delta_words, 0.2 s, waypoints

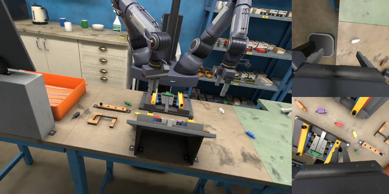R 68 374 667, -1 100 0, -90 0 -43, 12. L 436 385 775, -1 100 0, -14 0 -99, 108. Base. Camera 487, 5 52 85, 100 -10 0

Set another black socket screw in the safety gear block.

R right 12 down 17 ccw 6 close 12 L right 0 tipaway 0 B499500500
